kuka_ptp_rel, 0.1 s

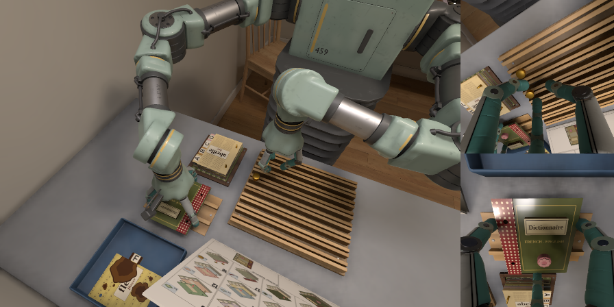R joints 89 29 -102 69 -114 93 -53, 608 -218 30, 0 0 -100, -43 -90 0, 132, tips 0 -75 147, 64 37 147, -62 36 147. L joints 85 9 -86 104 -133 116 153, 417 -35 90, 0 0 -100, -11 99 0, 32, tips 0 24 147, 21 -12 146, -20 -12 147. Torso joints 313. Base. Camera 770 4 588, -53 -26 -81, -47 88 2

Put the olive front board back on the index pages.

R: PTP_REL {A1 0.14, A2 -0.03, A3 -0.01, A4 -0.01, A5 0.04, A6 0.13, A7 -0.06}
R: GRIP(117.1)
R: SET_middle({middle_x -1.1, middle_y 0.1, middle_z -0.5})
L: GRIP(32.0)
